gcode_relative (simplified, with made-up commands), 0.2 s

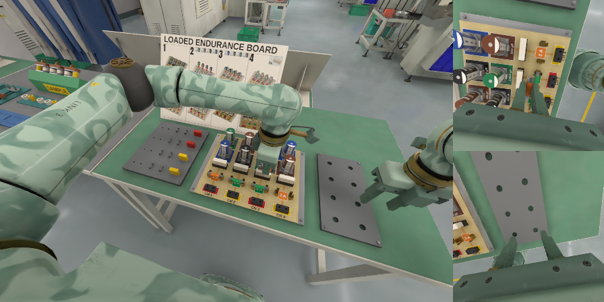R 418 -284 103, 0 0 -100, 0 -100 0, 49. L 445 -9 93, -1 -7 -100, -100 10 0, 13. Base. Head 17 50. Camera 146 23 495, 62 19 -76, 29 -96 0

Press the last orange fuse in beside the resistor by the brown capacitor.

T2 G91 G1 X-13.4 Y-39.4 Z-12.3 A-0.1 B0.0 C2.0 S0.0
